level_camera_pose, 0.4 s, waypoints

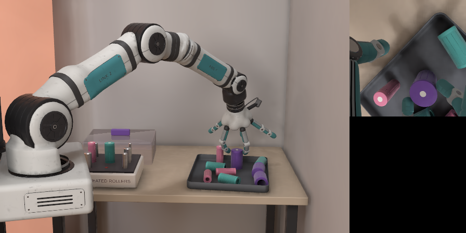R 222 468 1696, 15 91 39, -32 42 -85, 83, tips 0 -49 147, 113 -37 129, 29 40 147, -29 40 147, -111 -36 131. Base. Camera 554, 0 22 98, 100 0 0
R556617674515591539468542415083t500500500i500500500m500500500r500500500l500500500 B500500500

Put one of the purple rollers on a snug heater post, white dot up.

R556619674515591540468542415080t500501501i499500500m499499501r501499501l498499498
